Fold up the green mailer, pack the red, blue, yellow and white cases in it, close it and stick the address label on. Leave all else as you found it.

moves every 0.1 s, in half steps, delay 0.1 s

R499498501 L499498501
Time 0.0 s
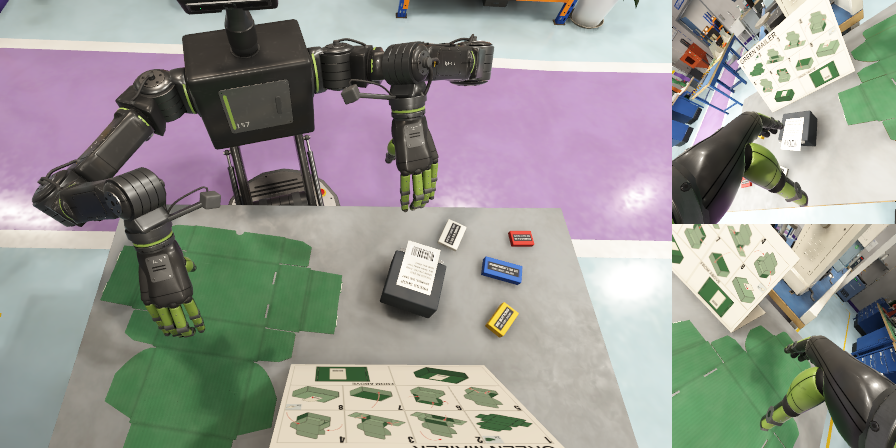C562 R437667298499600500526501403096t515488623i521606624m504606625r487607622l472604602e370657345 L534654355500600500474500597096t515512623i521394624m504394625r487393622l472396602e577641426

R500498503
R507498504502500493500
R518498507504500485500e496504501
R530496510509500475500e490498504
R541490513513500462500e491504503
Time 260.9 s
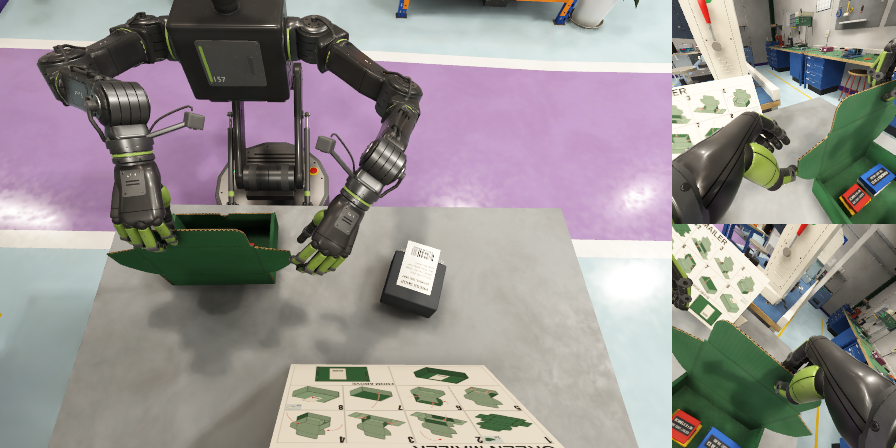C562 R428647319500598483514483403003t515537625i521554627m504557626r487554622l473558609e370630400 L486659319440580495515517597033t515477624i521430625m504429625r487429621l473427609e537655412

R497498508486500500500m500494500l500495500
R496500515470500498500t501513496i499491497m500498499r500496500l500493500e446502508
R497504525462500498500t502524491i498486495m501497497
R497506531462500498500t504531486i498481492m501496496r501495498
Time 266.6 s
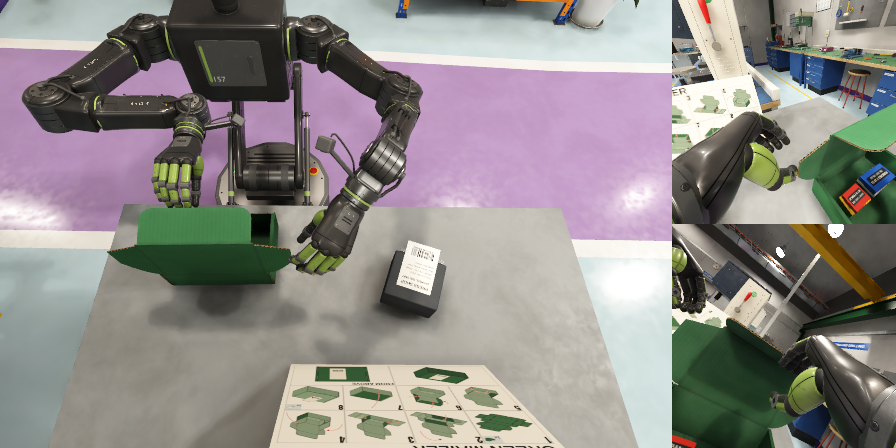C562 R427663346502557418501418443041t515519624i521575625m504575625r488575621l472578609e349650399 L486659319440580495515517597033t515477624i521430625m504429625r487429621l473427609e537655412

R452494502526492486500t501511498i500494499m500497499
R442492503529490483500t500503500i500498500m500499500
R445492503529490483500t501512498i500494499m500496499
R446492502529490483500t500501500i500499500m500499500e434498544
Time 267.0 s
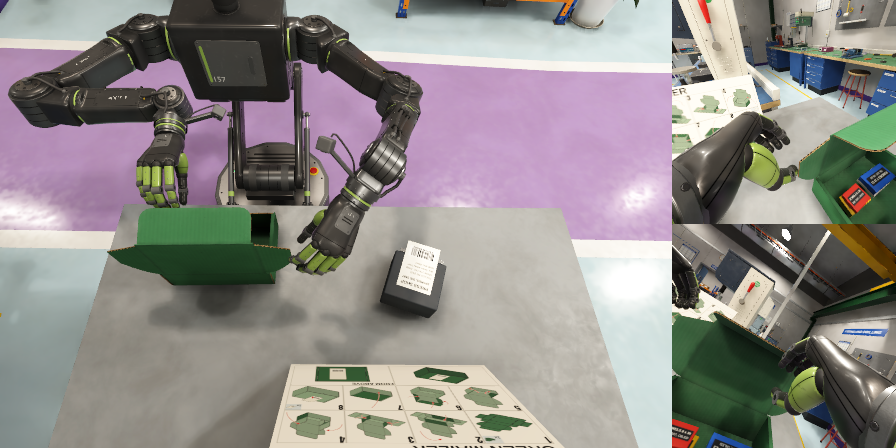C562 R420663346511569428498428431032t516525623i521572625m504573625r488572621l472574609e338651404 L486659319440580495515517597033t515477624i521430625m504429625r487429621l473427609e538655412

R446494502529490483500t500511498i500494499m500496499e440494547
R445494501529490483500t499493502i500501501m500500501
R445494498529490483500i500502501m500500501
R445494492529488483500
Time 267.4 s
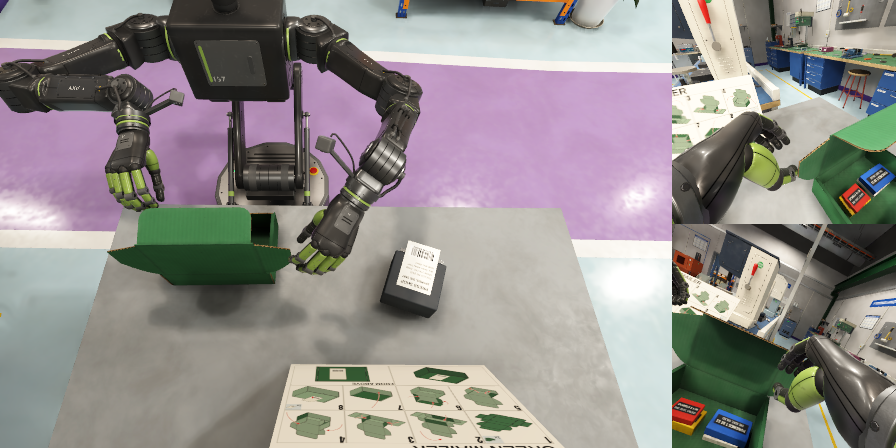C562 R409663347525580446495446416023t516531623i521568625m504570625r488571621l472574609e324651414 L486659319440580495515517597033t515477624i521430625m504429625r487429621l473427609e538655412

R445494487529486483500
R444496477526486483500
R444496465526484483500
R445498458526482483500
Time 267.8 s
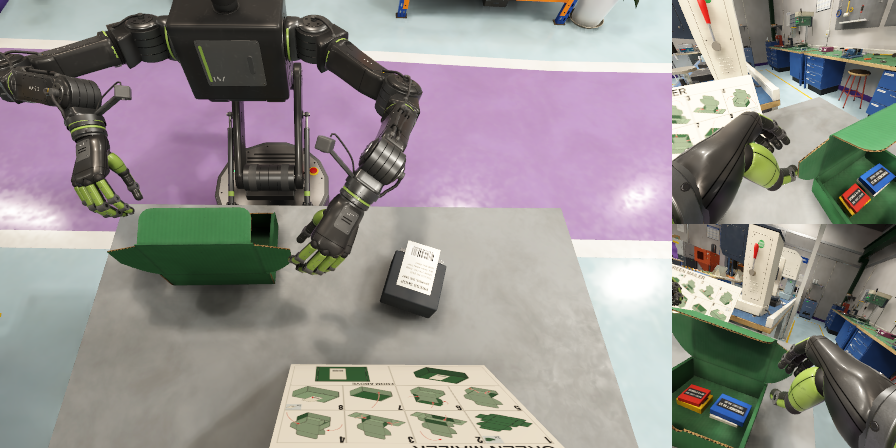C562 R396662343542586470499468405033t515523625i521571625m504571625r488571621l472574609e315653424 L486659319440580495515517597033t515477624i521430625m504429625r487429621l473427609e537655412

R445498453523482483500
R451498441520482483500
R461496429517480483500
R484496418507480487500e559504437
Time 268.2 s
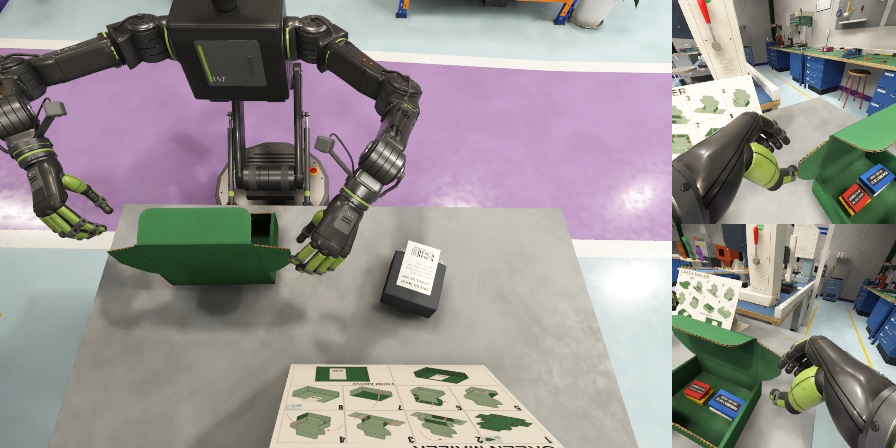C562 R386662334554583490508482402033t515523625i521571625m504571625r488571621l472574609e317654421 L486659319440580495515517597033t515477624i521430625m504429625r487429621l473427609e537655412

R504494415496482493500e572500433
R509496446494490497500e552500455
R504498485e519498485
hold
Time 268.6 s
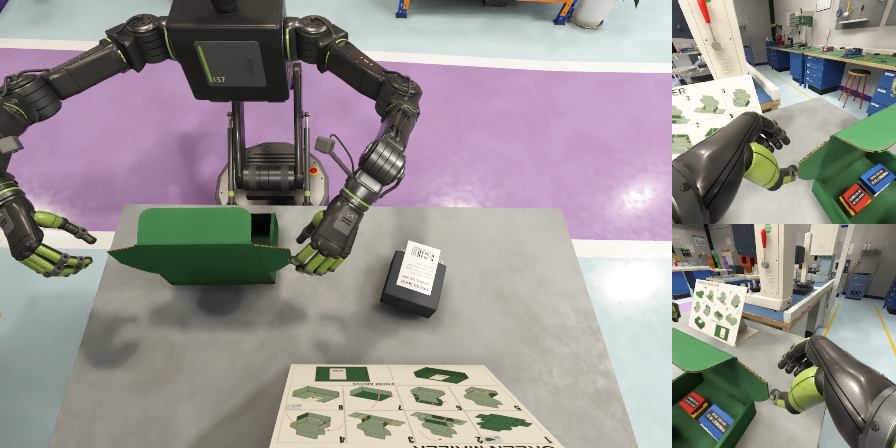C562 R386661317561579499520484403033t515523625i521571625m504571625r488571621l472574609e330655409 L486659319440580495515517597033t515477624i521430625m504429625r487429621l473427609e538655412

hold
R520518500 L483520503
R541540499 L469542502
R547550499 L462552501
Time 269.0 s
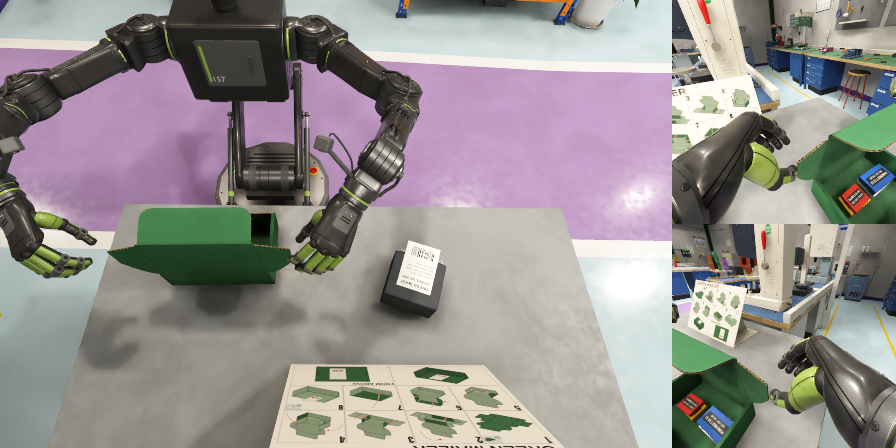C562 R387662318561579498520483403033t515523625i521571625m504571625r488571621l472574609e330655409 L484661319440580495515517597033t515477624i521430625m504429625r487429621l473427609e538656412

R540546501 L465544501
R521526502 L477526503
R506506503
hold
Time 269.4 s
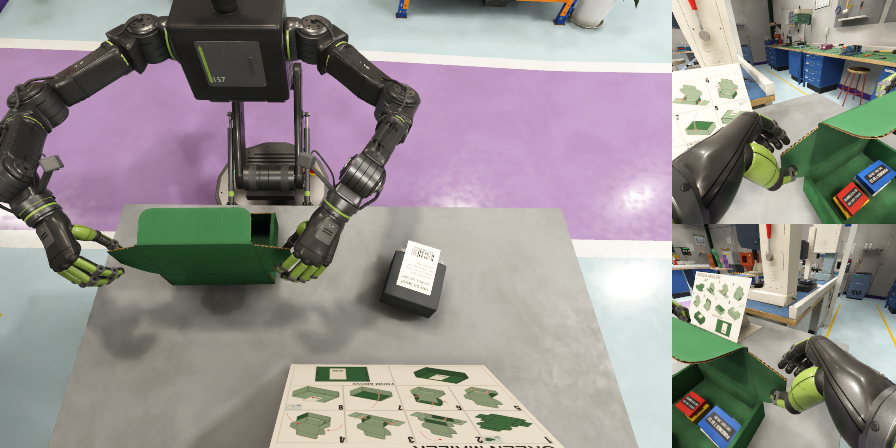C562 R395672317561580498520483403033t515523625i521571625m504571625r488571621l472574609e331660408 L477670319440580495515517597033t515477624i521430625m504429625r487429621l473427609e537660412

R500498503t500506500i500495500m500495500r500496500l500496500 L500498503t500495500i500505500m500505500r500505500l500505500
hold
Rt500506500i500495500m500495500r500496500l500496500 Li500505500m500505500r500505500l500505500
Rt500505500i500495500m500495500r500496500l500495500 Lt500496500i500505500m500505500r500505500l500505500
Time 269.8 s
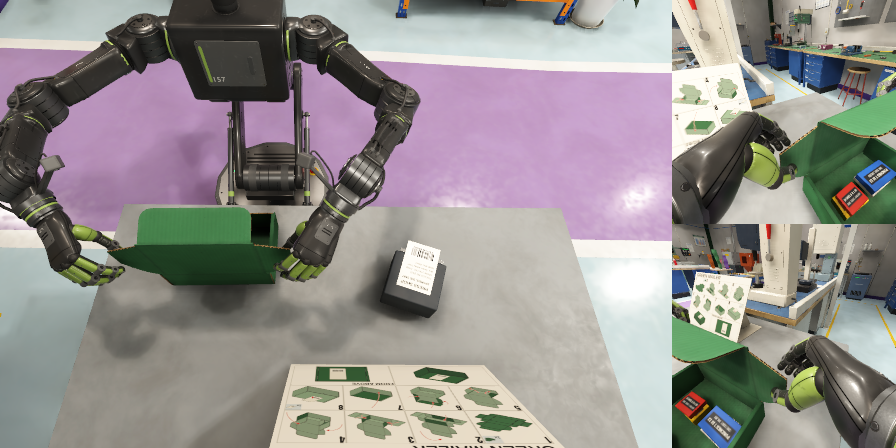C562 R395672317561580498520483403025t515527625i521567625m504567625r488568621l472571610e331660408 L477670319440580495515517597026t515474624i521433625m504433625r487432621l473431609e537660412

Rt500505500i500495500m500495500r500496500l500495500 Lt500496500i500505500m500505500r500505500l500505500
Rt500505500i500494500m500495500r500496500l500494500 Lt500496500i500505500m500505500r500505500l500505500
Rt500505500i500494500m500494500r500496500l500494500 Lt500496500i500505500m500505500r500505500l500505500
Rt500500499i500494500m500495500r500496500l500494500 Lt500496500i500505500m500505500r500505500l500505500
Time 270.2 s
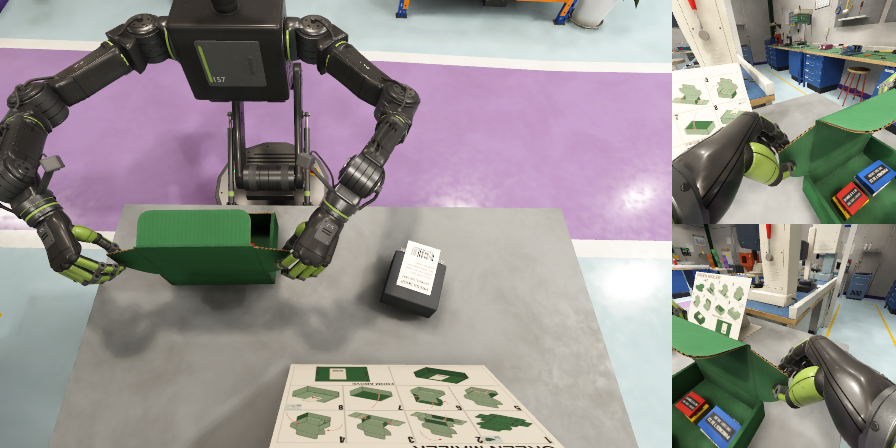C562 R395672317561580498520483403014t515532625i521561626m504561626r488564621l472565610e331660408 L477670319440580495515517597015t515469624i521439625m504439625r487438621l473437609e537660412

Ri500494500m500494500r500496500l500494500 Lt500496500i500505500m500505500r500505500l500505500
Rt500499500i500494500m500494500r500496500l500494500 Lt500496500i500506500m500505500r500505500l500505500
Rt500499500i500495499m500494499r500496500l500494500 Lt500495500i500506500m500505500r500505500l500505500
Rt501508498i499496498m500498498r500492500 Lt500495500m500505500r500504500l500504500
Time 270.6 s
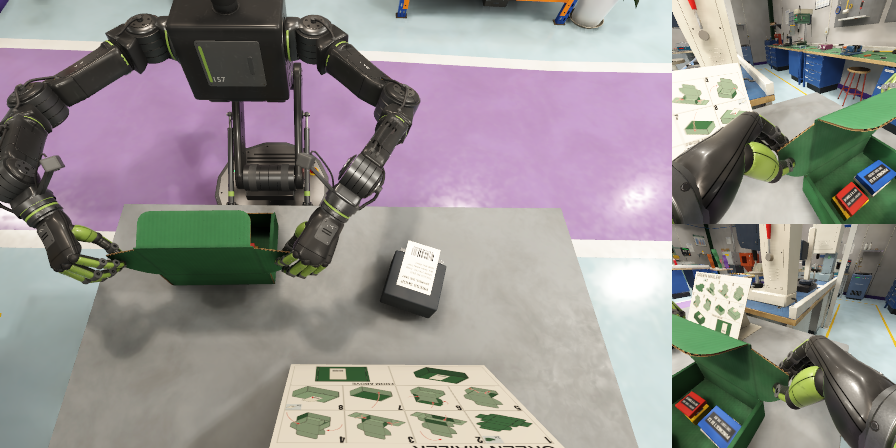C562 R395672317561580498520483403006t515532624i521554626m504554626r488558621l472557610e331660408 L477670319440580495515517597005t515465624i521445626m504445626r487445622l472443609e537660412

Rt500505500i500499500m500498500r500496500 Lt501491497i499506498m500502499r500506500l500505500
Rt500504499i500498499r500492500l500495500 Lt502481492i498511495m500503497
Rt501512496i499491496m500497499 Lt503473487i498516492m500504496
Rt503522491i499486494m500495497 Lt503475488
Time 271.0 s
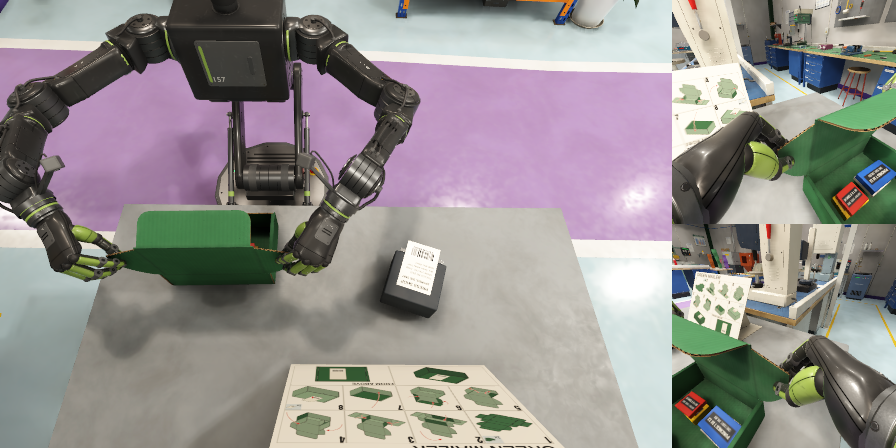C562 R395672317561580498520483403001t515535624i521552626m504551625r487552622l472552610e331660408 L477670319440580495515517597000t515462624i521447626m504449624r487451622l472449609e537660412

R501496504499502499500t503524489i499484493m500494496 L501496504500498503500t503476489i500519492m501507497r500501500l500502500
R500496511504514493500t502524490i498483492m501494497 L501496513504486507500
R500496523510526487500i499482492 L500498523508474511500e527490522
R501496527510530485500m501493497 L495498527508470514500e529488527
